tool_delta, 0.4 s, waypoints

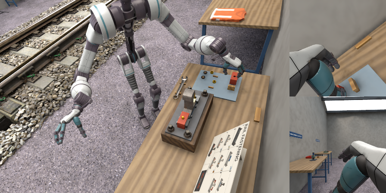R -562 838 556, 15 60 -79, -61 -57 -55, 119, tips 21 -14 152, 30 130 154, 6 130 155. L 479 943 1038, 9 99 6, -87 5 50, 63, tips 21 -16 153, 30 -100 155, 6 -100 155. Base. Camera 1112, -12 71 69, 99 17 0

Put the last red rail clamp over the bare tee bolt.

R500500500500500500500t500500500i500500500m500500500 L421492582495491500499t500500500i500500500m500500500
